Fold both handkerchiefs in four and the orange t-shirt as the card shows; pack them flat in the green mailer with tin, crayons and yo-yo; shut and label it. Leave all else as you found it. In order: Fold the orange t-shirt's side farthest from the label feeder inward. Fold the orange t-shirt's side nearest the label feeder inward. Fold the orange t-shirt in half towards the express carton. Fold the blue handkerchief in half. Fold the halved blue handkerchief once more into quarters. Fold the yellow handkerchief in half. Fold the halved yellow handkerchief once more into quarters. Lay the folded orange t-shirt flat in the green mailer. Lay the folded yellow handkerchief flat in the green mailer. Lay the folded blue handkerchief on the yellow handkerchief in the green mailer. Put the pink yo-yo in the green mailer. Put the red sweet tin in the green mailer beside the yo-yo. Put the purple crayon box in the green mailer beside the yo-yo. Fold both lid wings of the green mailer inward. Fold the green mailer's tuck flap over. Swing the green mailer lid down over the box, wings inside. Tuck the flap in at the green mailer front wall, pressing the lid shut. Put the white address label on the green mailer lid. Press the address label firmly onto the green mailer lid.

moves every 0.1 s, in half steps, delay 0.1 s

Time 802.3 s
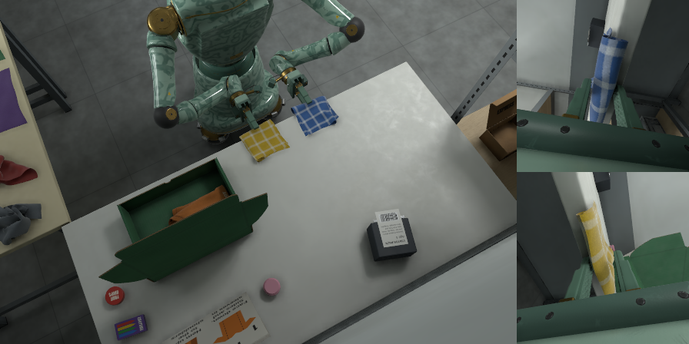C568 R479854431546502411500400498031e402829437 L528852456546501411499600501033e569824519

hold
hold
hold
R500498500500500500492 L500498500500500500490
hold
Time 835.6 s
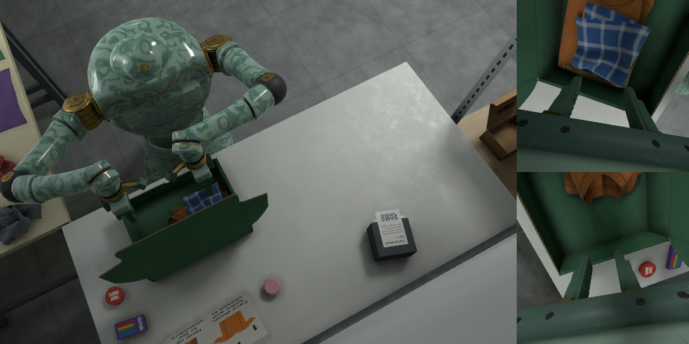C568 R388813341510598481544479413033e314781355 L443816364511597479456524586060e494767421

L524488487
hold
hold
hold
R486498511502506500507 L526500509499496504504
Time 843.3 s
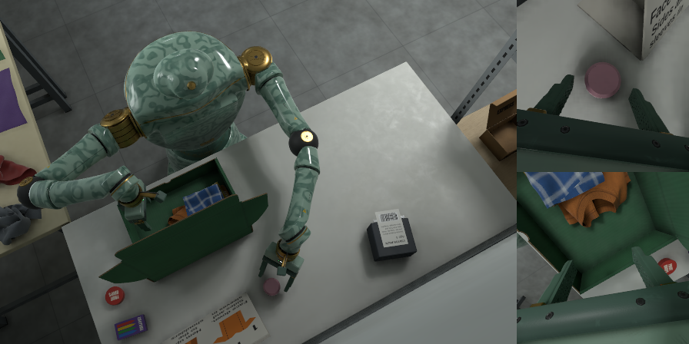C568 R399811341505599491515491402080e329779349 L491846294470580448413500550080e518804395

L494514491498500500496
L496512491
L495508493
L497504496
hold
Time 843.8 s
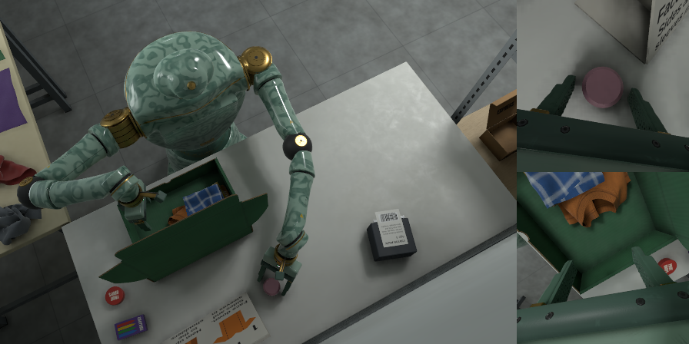C568 R399811341505599491515491402080e329779349 L489850292470580448414500550076e513806393

hold
L500498502500500500497
hold
L500498500500500500497
L498498500500500500497
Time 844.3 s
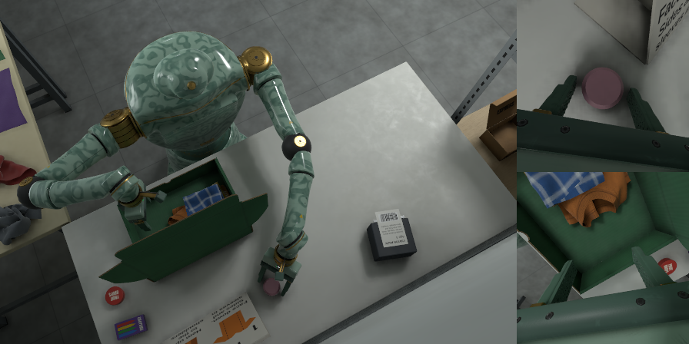C568 R399811341505599491515491402080e328779349 L489850292470580448414500550071e513806393

L498498502500500500497
L500498502500500500497
L500498502500500500497
L500498500500500500497
L500500500500500500497
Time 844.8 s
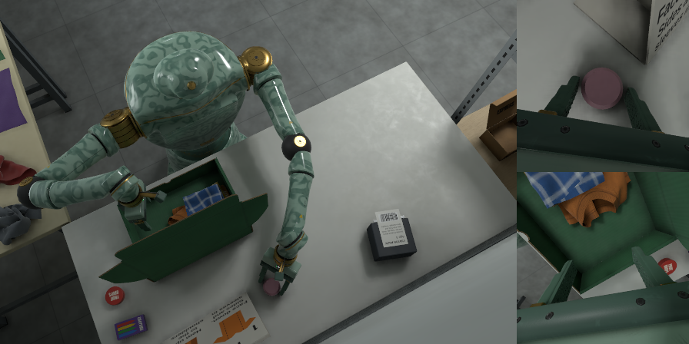C568 R399811341505599491515491402080e328779349 L489850292470580448414500550064e513806393

L500500502500500500497
L500498502500500500497
L500498502500500500497
L498498500500500500497
L500498500500500500497
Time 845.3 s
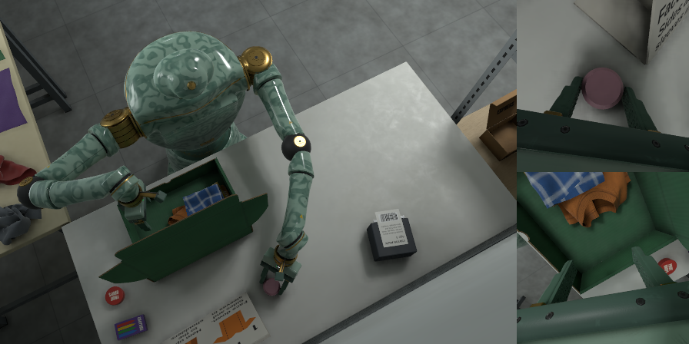C568 R399811341505599491515491402080e328779349 L489850292470580448414500550056e513806393

L500498502500500500497
L500498502500500500497
L500498502500500500497
hold
L498498500500500500497
hold
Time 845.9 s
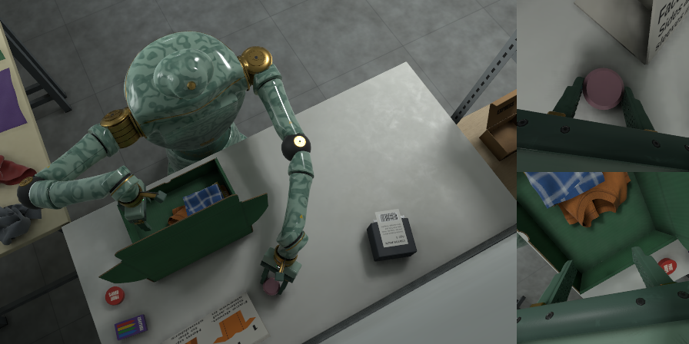C568 R399811341505599491515491402080e328779349 L489850292470580448414500550053e513806393

hold
L500498502
hold
hold
hold
L506484511
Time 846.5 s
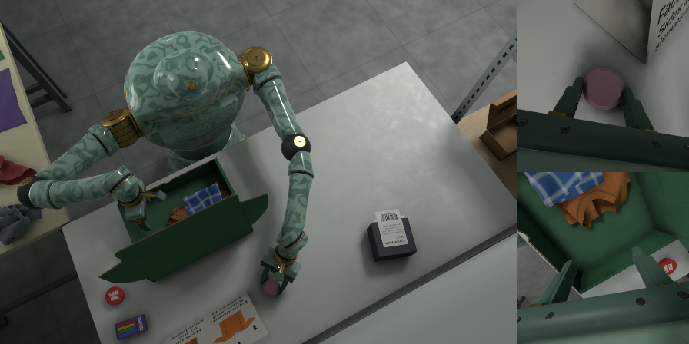C568 R399811341505599491515491402080e328779349 L489850292470580448414500550053e513806393

L514466522
L525450536
L531442549e570470538
L541446560504504497500
L546452565507506495500
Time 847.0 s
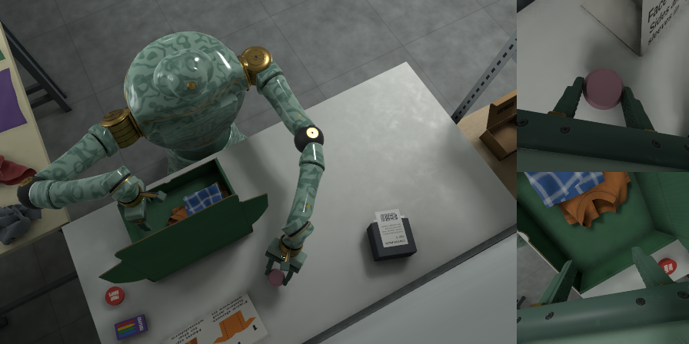C568 R399811341505599491515491402080e328779349 L494841299470580448413500550053e525802399

L551460566509508496500
L551464568509508496500
L551466570508508497500
L548468571508508497500
L544470575509508494500
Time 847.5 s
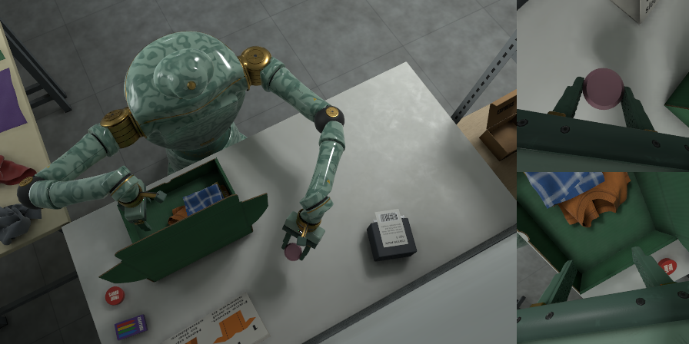C568 R399811341505599491515491402080e328779349 L508830316471584455417500555053e540796412

L537468581509508494500e539472556
L524468585509510494500
L510466588509512494500
L498470588509512494500
L490474587509514494500
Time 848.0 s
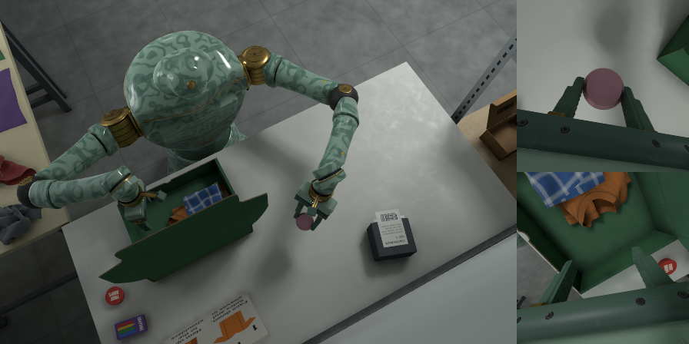C568 R399811341505599491515491402080e328779349 L517822338472589464421501562053e550790427

L483478586509514494500
L475480586508512497500
L466486581506510497500
L454490571506508497500
L437492556504508499500
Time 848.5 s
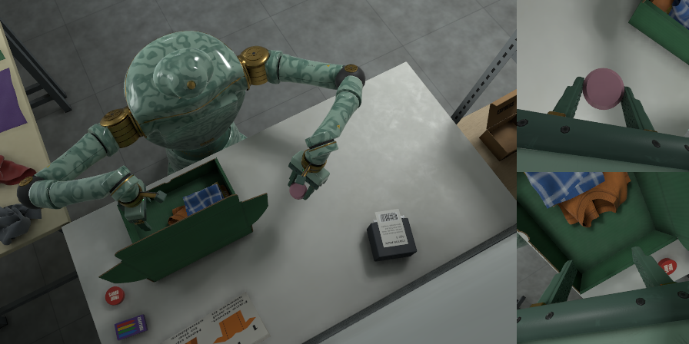C568 R399811341505599491515491402080e328779349 L511816361474592471428501570053e555786441

L423494545
L415496534502504502500
L411496522500504500500
L409496513500504500500
L410496506e473472450
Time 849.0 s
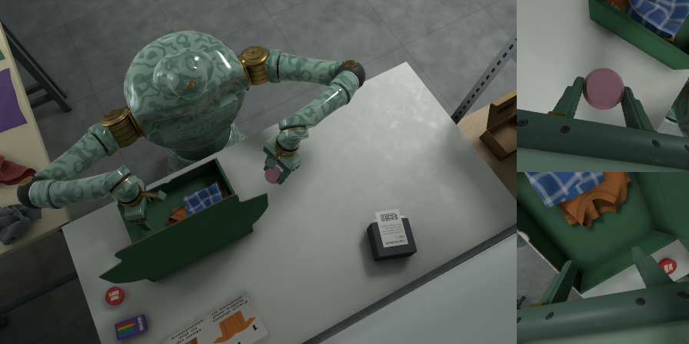C568 R399811341505599491515491402080e328779349 L491815373473593474431501573053e554782439

L429498503500502502500e474474460
L453498500500502502500
L478498500
hold
hold
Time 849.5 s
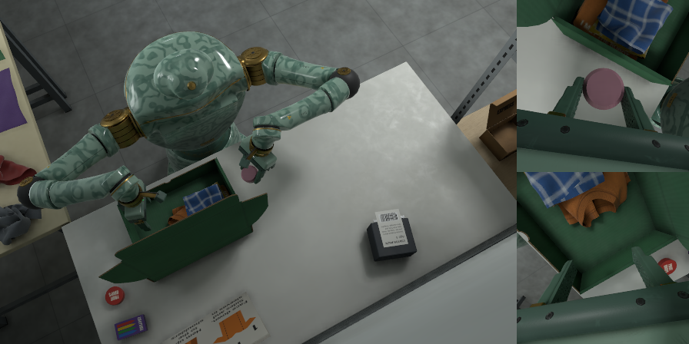C568 R399811341505599491515491402080e329779349 L475815373472593475433500574053e548776430

L500498502
B500499500
B500493500
B499482500
B498469500
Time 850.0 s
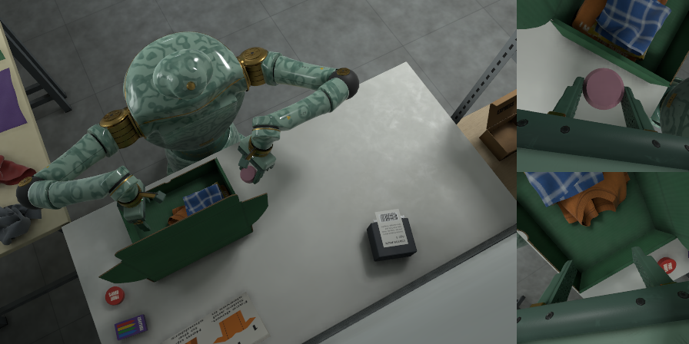C568 R398811340505599491515490402080e327779348 L474815373472593475433500574053e547776429

B498458500
B498451500
B498448500
B498449501
B498453501
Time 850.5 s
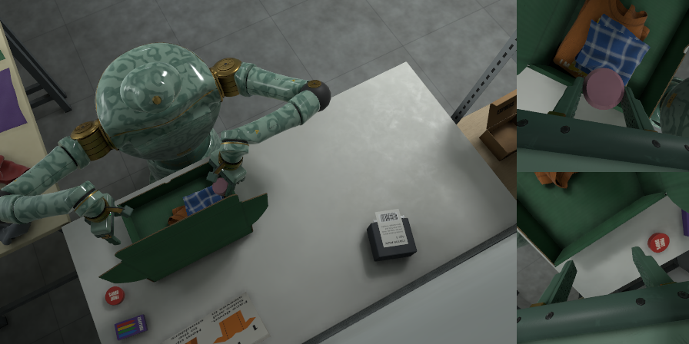C568 R375811330505599491515491402080e307779339 L450815362472593475433500574053e527776420

B498460500
B498470500
B499482500
hold
hold
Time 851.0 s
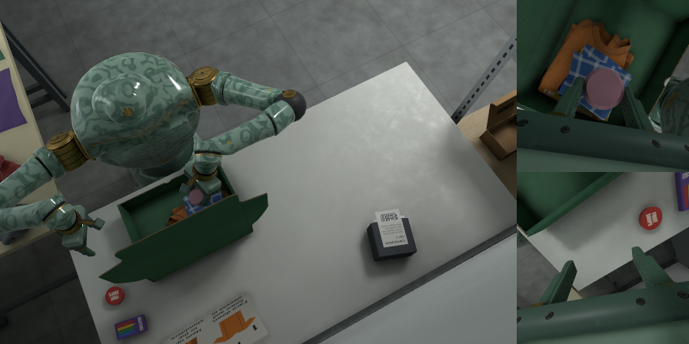C568 R359811323505599491515491402080e289779331 L435815355472593475433500574053e509776412

hold
hold
hold
hold
hold
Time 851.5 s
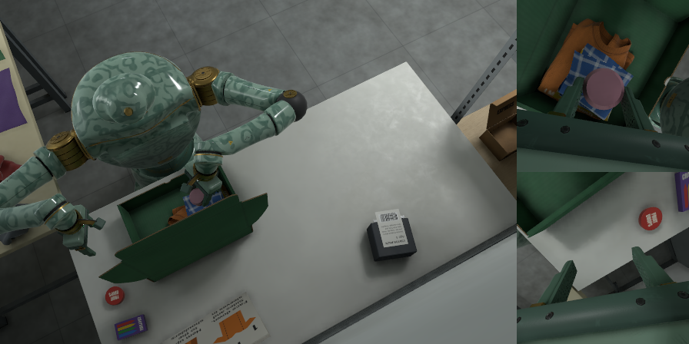C568 R360811323505599491515491402080e289779331 L436815355472593475433500574053e509776412

R496500489500506500500 L489498496
R490500477502514500500 L475498488
R486500466502522498500 L462500479498500500500
R484502458502528498500 L450502473
R486504456502530498500 L446502471498500502500
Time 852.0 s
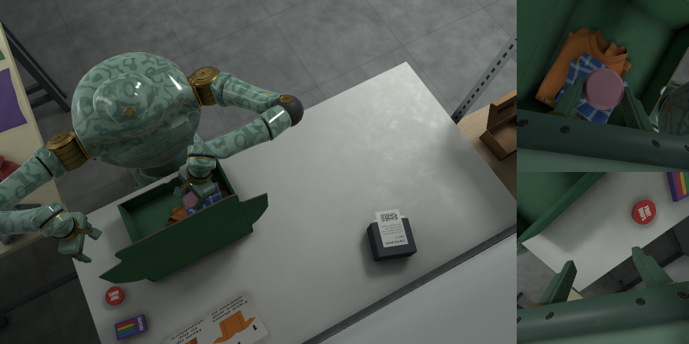C568 R358812317505600492502492400080e288780331 L429815352472593474433500574053e506775407

R488506455502530498500 L448502471
R490506457502530498500 L450504473498500502500
R490508459502530500500 L453506474
R493510463500530500500 L455508474496500503500
R498510466500530498500 L453508474
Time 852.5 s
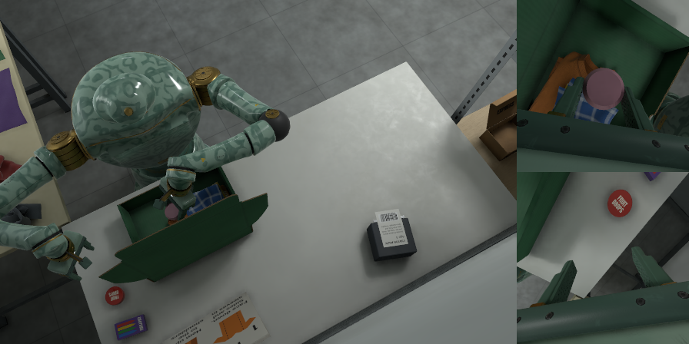C568 R355814305503600493473494404080e289781331 L415817344471592474433500574053e496774395

R500510467502530498500 L453510476
R503510471502530498500 L453514476496500503500
R507512474502528498500 L453518476
R510512476502528498500 L455524476
R510514476504528497500 L460532479
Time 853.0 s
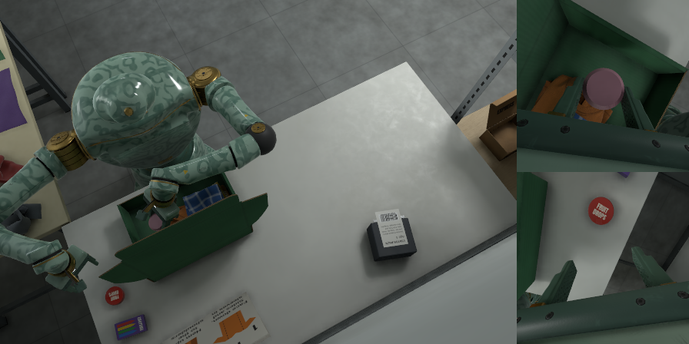C568 R356817296503600494447497415080e291782329 L402821337469591472433500574053e486776386

R512516477506528497503 L467542484
R512518479506528497500 L475544488
R513520481506528497500 L480546491
R515526481506530497500 L487550494
R517530483506530497500 L491554498
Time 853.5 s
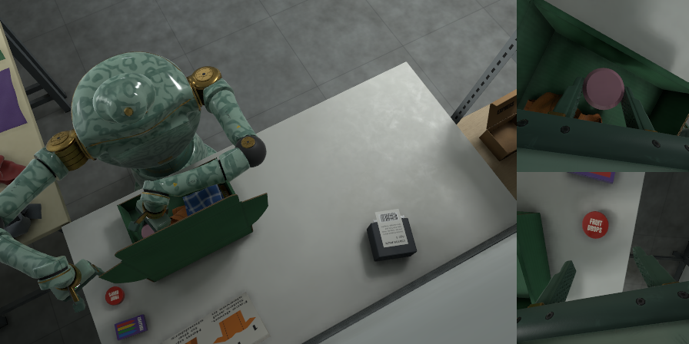C568 R360823290504600499426502433083e296782326 L395833333469591472433500574053e479782379

R519530484506530497500 L496556499
R520528486506528497500 L498554500
R517522491504520497500 L500542502
R511516496502514500500 L500526502
L500512502
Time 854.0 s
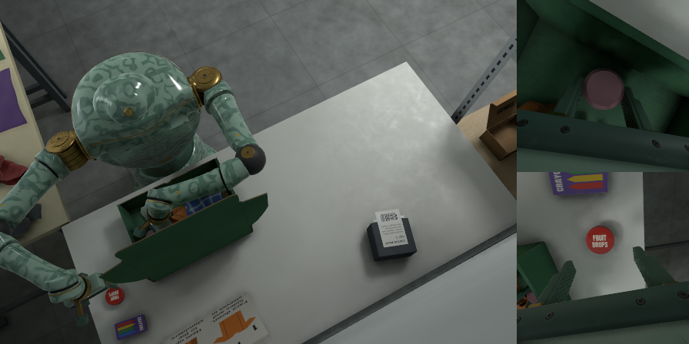C568 R365831286506600503412507453083e300784322 L394847332468591472433500574053e478791377

hold
L500498502
R500500500
R500502500
R500512502500500498500
R503526504500500498497 L500500500
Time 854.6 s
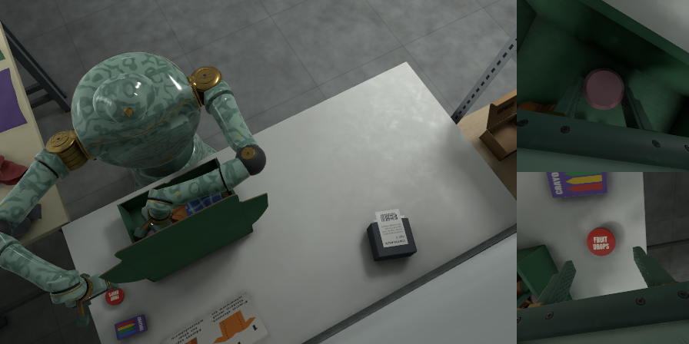C568 R365832286506600503411507454083e301784322 L394848332468591472433500574053e478793377

R503544504502500498500 L500502500
R503558504 L500502502
R503564504502500498497 L500504502
R505560503500500498496
R504544501500500498500 L500506502
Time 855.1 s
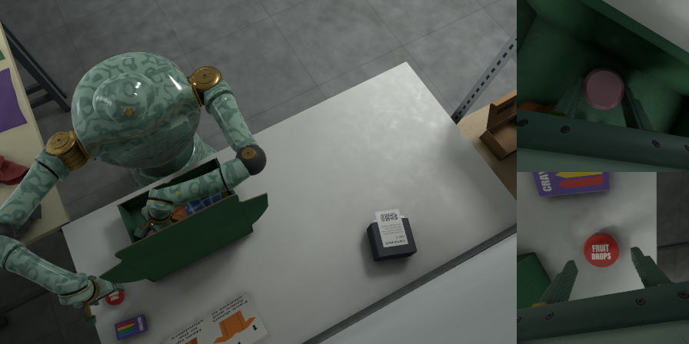C568 R366845287507600504411509455077e300790321 L394848332468590471433500574053e478793377

R502528502
R500512502
hold
hold
R500500500500500500497 L498502500502500498505
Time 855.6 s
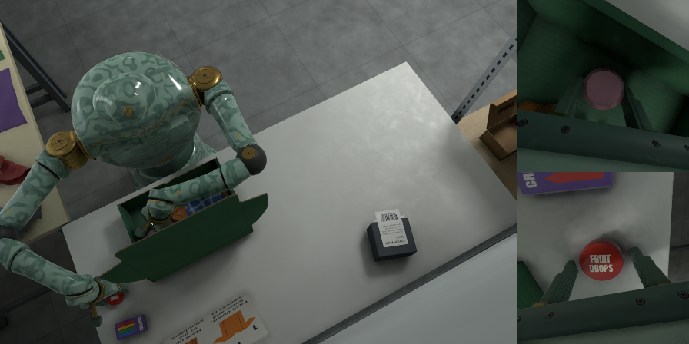C568 R366852287508600504411509455076e300793321 L394848332468590471433500574053e479793377

L498500500502500498509
R500498500500500500497 L498498500500500500500
L500496502
R500498502500500500497
hold
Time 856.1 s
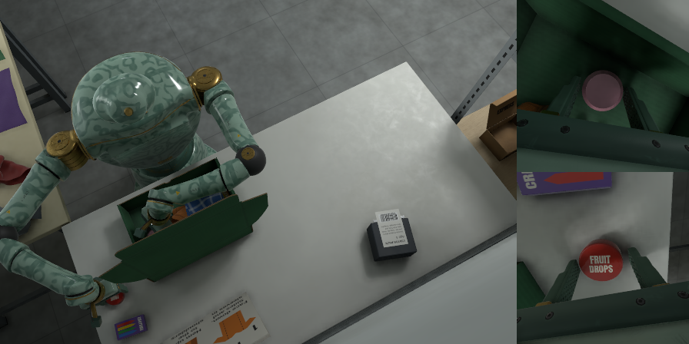C568 R366852287508600504411509455070e300793321 L394848332468591472433500574062e478793377

R500500502500500500497
R500498502
R500498502500500500497
hold
R500498500500500500497
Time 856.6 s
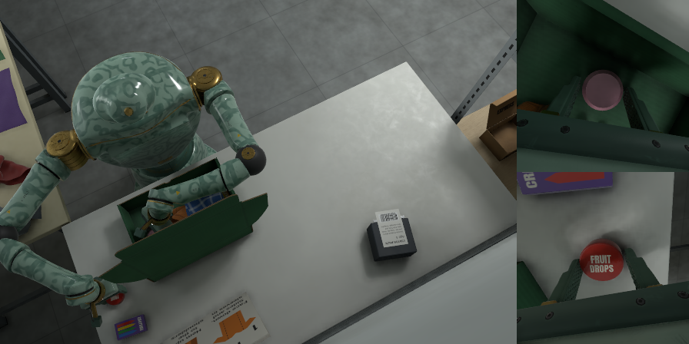C568 R366852287508600505411509455061e300793321 L394848332468591472433500574062e478793377

hold
R498498502500500500497
hold
R500498500500500500497
hold
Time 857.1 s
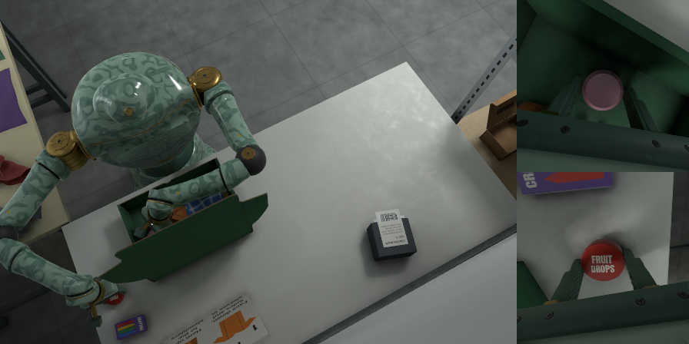C568 R366852287508600505411509455056e300793321 L394848332468591472433500574062e478793377

hold
R498500502500500500497 L500500502500500500504
hold
hold
L500498500
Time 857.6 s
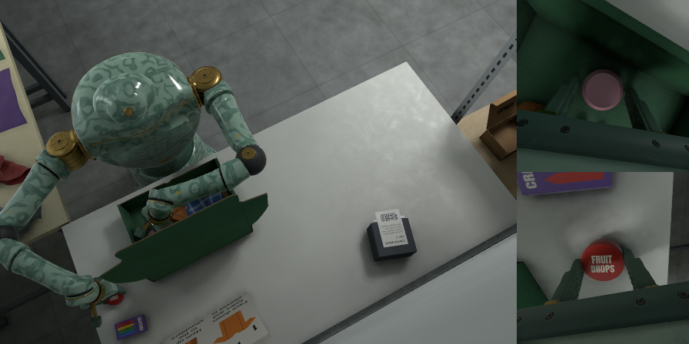C568 R366852287508600505411510455056e300794321 L394848332468591472433500574066e478793377

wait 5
R500500502
hold
hold
R494484503 L503478506
R489468506 L506456509
R488454512498500498500 L515434516
R489448518496500499500 L526422522500500500497
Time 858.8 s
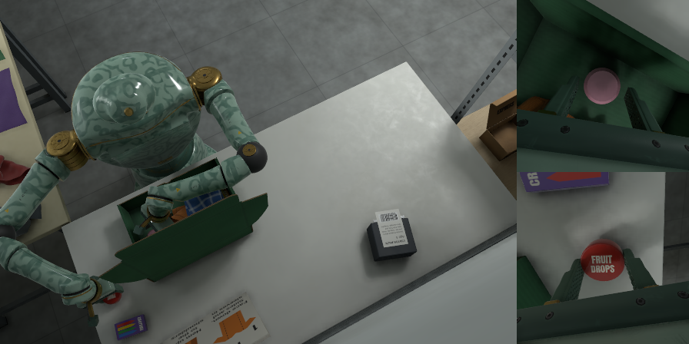C568 R365847288508600505411510455056e299792322 L395842334468591472433500574066e479790378

R491446526495502497500 L537422526
R492446534495502497500 L544428529500500500497
R495448538493500497500 L550440531
R501450538493500497500 L559452536502502500497
R515454538494500499500 L572466540505506495500
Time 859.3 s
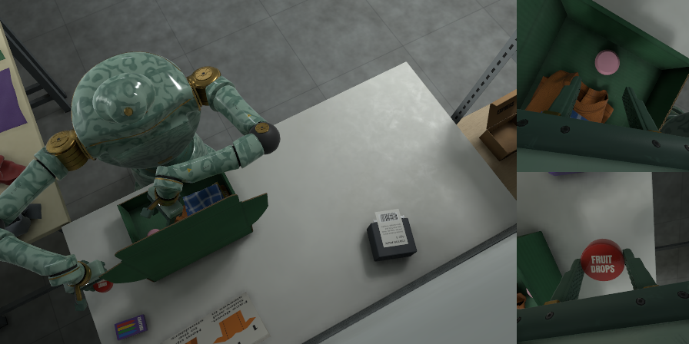C568 R363833296511599499411509455056e292788326 L407823341468590471433500574057e489778387

R529460537494500501500 L581480542506510491497
R541468537494500501500 L583486542508512490500
R547474536494500501500 L581490542508512490497
R549482532494500503500e539466489 L581492542508512490500
R550490529 L581494542508512490497
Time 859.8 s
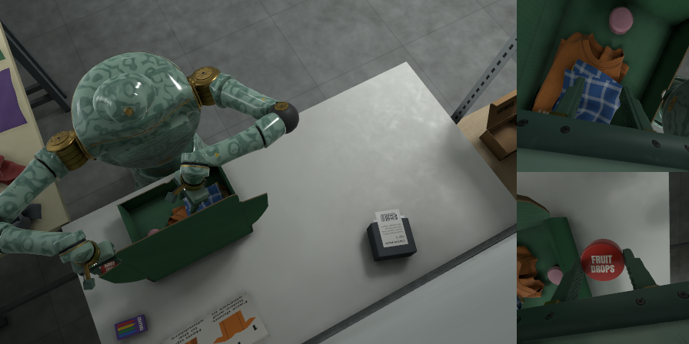C568 R373824306510599493411506454056e296781325 L429818352473594479440501580051e503776402

R552496527496500503500 L581496540508510490500
R551500525 L581498540506510491497
R553502525498500502500 L584500539507510493500
R556504526498500502500 L587502541507508493497
R557506524498500502500 L586504537505508493500
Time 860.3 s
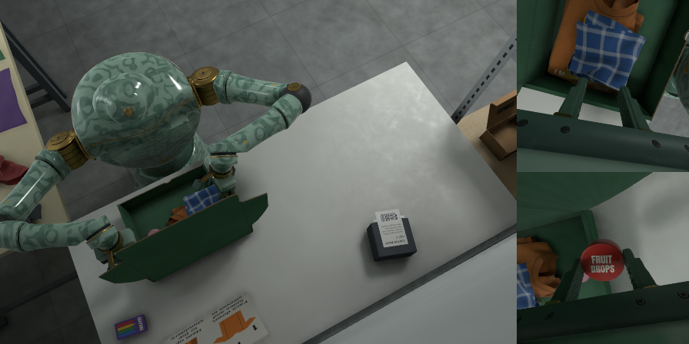C568 R387824313507599490411502454056e310774321 L451817362478597487448500585042e513778419

R559508524498500502500 L583504534503508493497
R557520520 L585504533505506493500
R550530517 L585506533505506493497
R535528512 L567504524503506495500
R520518507 L544504516
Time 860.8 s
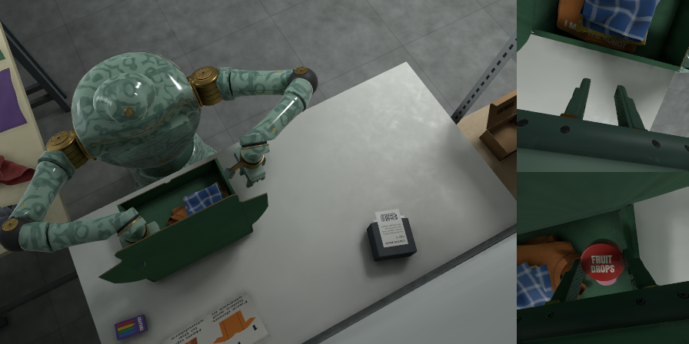C568 R402830318505599489411500454056e326772318 L474818371483598491454500589036e518783436

R507506503 L520502509502500498500
L507500503502500498500
hold
hold
R502512502
